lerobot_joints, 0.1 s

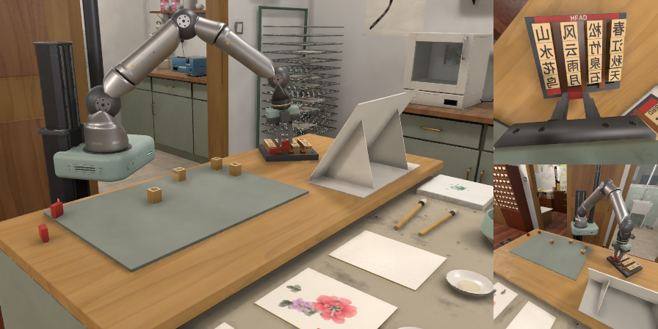R joints -28 43 -18 84 17 48 74, 642 172 74, 13 4 -99, 93 35 14, 27. Torso joints 511. Base. Camera 835 -1341 468, -21 93 -30, 98 22 1
{"j1.pos": -27.5, "j2.pos": 42.5, "j3.pos": -17.9, "j4.pos": 83.9, "j5.pos": 16.7, "j6.pos": 48.2, "j7.pos": 73.8, "grip.pos": 24, "t1.pos": 510.9, "forward.pos": 0.0, "left.pos": 0.0, "turn_left.pos": 0.0}

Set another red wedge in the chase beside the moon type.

{"j1.pos": -27.5, "j2.pos": 42.9, "j3.pos": -17.7, "j4.pos": 84.1, "j5.pos": 16.8, "j6.pos": 47.6, "j7.pos": 73.7, "grip.pos": 0, "t1.pos": 510.9, "forward.pos": 0.0, "left.pos": 0.0, "turn_left.pos": 0.0}
